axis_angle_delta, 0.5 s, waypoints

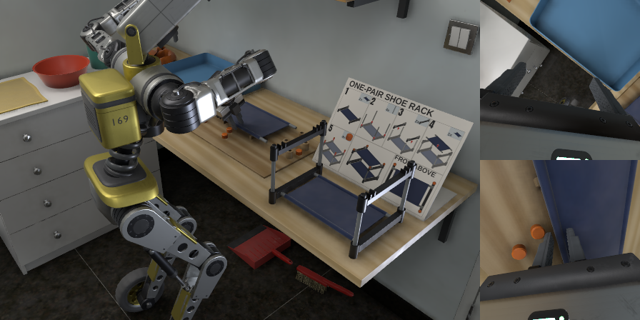R 418 125 39, 39 6 -92, 91 14 39, 24. L 344 593 262, 18 23 -96, 55 -83 -10, 110. Base. Camera -345 -1169 859, 43 72 -55, 85 -52 -1

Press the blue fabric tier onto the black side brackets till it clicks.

right position: -0.1 0.0 0.0; gripper: 0.0
left position: 0.0 0.0 0.0
base: 0.0 0.0 0.0
